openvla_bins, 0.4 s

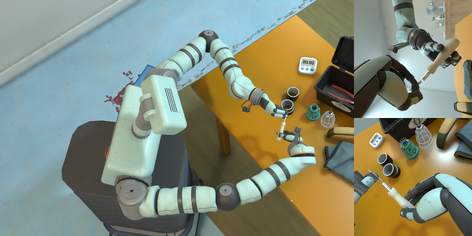R 386 59 1771, -60 -34 72, 76 3 64, 11, tips 13 24 105, 21 47 105, 5 48 105. L 405 -13 1748, 95 27 17, -4 -42 91, 0, tips 15 -33 91, 16 -42 91, 5 -38 52. Camera 2479, -14 -47 -87

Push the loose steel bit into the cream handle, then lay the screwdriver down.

128 128 128 128 128 128 0 128 128 128 128 128 128 128 128 128 127 129 130 130 126 132 0 128 128 128 128 128 128 128 128 128
